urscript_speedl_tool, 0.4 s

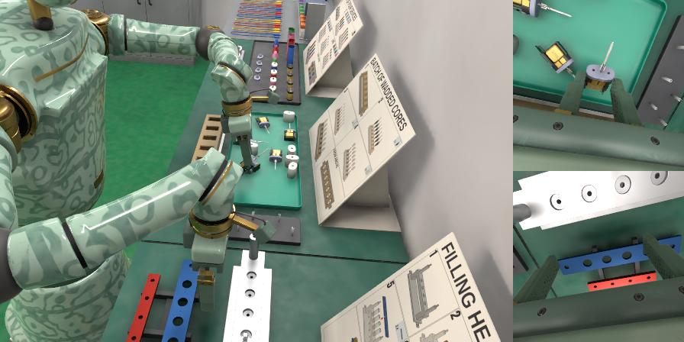R -43 579 464, 0 100 0, -6 0 -100, 110. L 10 586 836, 21 97 -8, 2 -8 -100, 34. Base. Camera 678, 3 60 80, 100 -5 0

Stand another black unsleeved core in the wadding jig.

speedl(in_tool([0.000, 0.000, 0.000, 0.00, 0.00, 0.00]), a=5) # right
rq_move(0) # right
speedl(in_tool([-0.063, -0.011, -0.029, -0.45, 0.37, 0.95]), a=5) # left
rq_move(189) # left
set_base([0.000, 0.000, 0.000])
